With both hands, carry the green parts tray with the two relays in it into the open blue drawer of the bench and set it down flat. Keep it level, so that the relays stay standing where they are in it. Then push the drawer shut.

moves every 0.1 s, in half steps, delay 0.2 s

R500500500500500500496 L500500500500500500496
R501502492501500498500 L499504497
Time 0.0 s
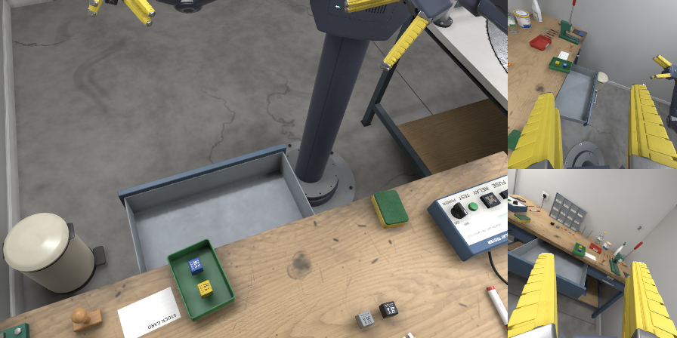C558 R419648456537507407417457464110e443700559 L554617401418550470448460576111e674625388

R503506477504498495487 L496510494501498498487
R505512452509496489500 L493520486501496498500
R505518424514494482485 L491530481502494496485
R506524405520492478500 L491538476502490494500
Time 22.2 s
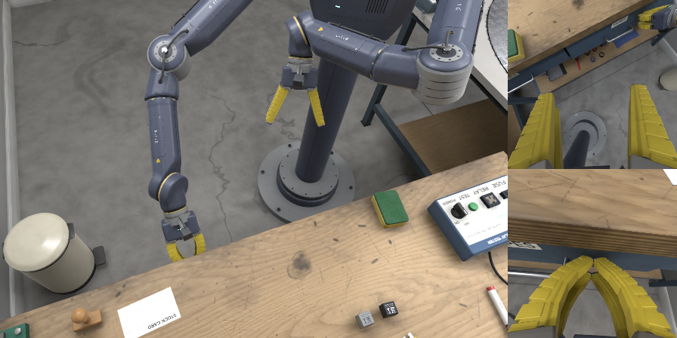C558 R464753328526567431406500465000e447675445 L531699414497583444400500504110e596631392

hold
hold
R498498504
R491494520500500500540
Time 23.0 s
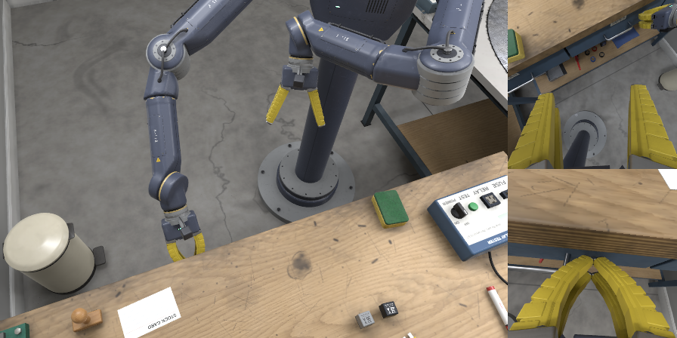C558 R462752333525568431406500465000e439668451 L531700414497583444400500504110e596631392

R471436583521498507540e449384532
R475436574519500506540
R481448553514500504540
R489466535508500501540
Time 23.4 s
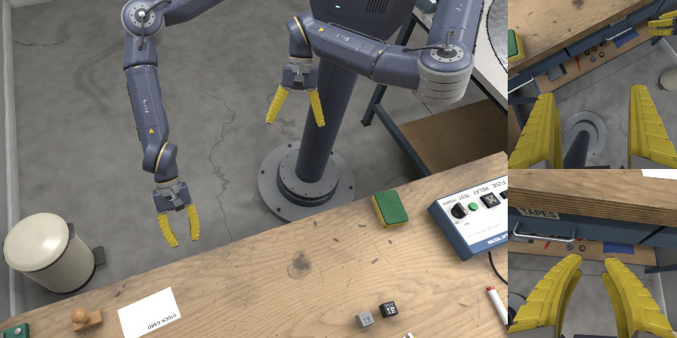C558 R455741350522576439406499465041e428646459 L531700414497583444400500504110e596631392

R497484516504498500540
R499496506502498501540 L500500500
R500500500500500500540
R500500500500500500540
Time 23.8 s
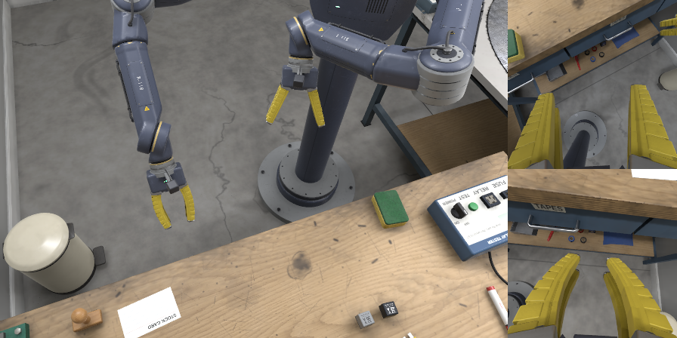C558 R453735357521579442406500465061e426642462 L531700414497583444400500504110e596631392

R500500500500500500536
hold
hold
hold
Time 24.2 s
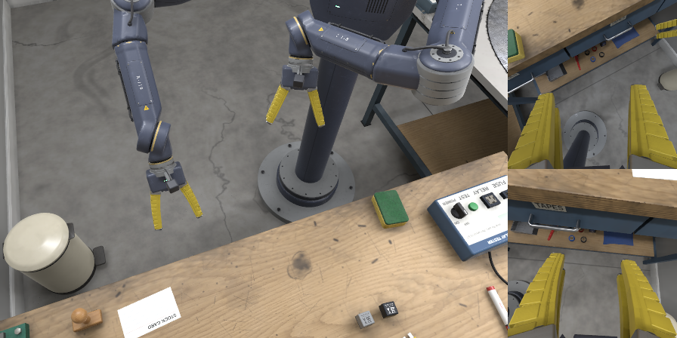C558 R453735357521579442406500465099e426642462 L531700414497583444400500504110e596631392

hold
hold
hold
hold
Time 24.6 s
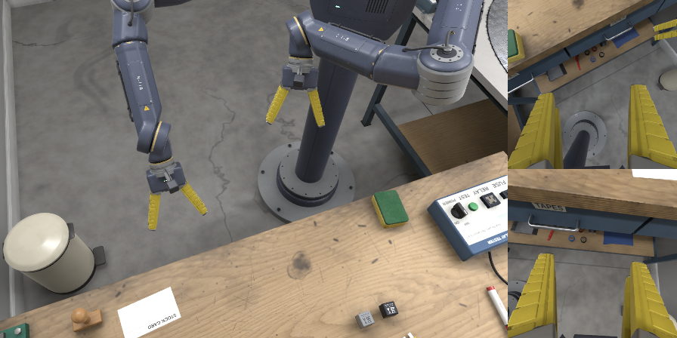C558 R453735357521579442406500465110e426642462 L531700414497583444400500504110e596631392

hold
hold
hold
hold
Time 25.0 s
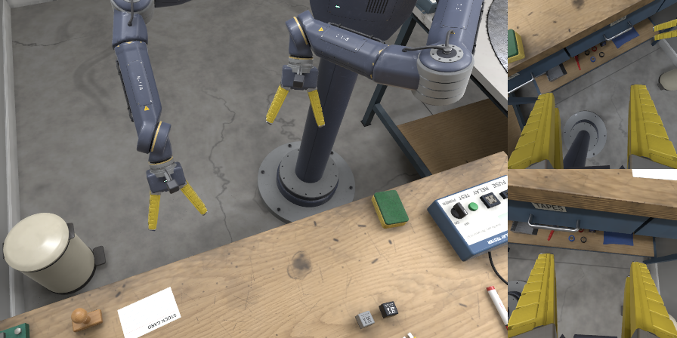C558 R453735357521579442406500465110e426642462 L531700414497583444400500504110e596631392

hold
hold
hold
hold
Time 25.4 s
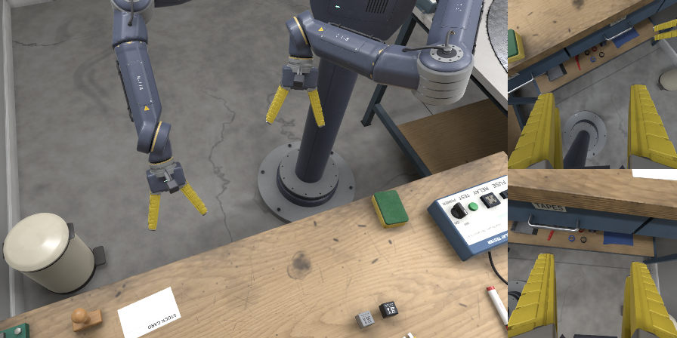C558 R453735357521579442406500465110e426642462 L531700414497583444400500504110e596631392

done
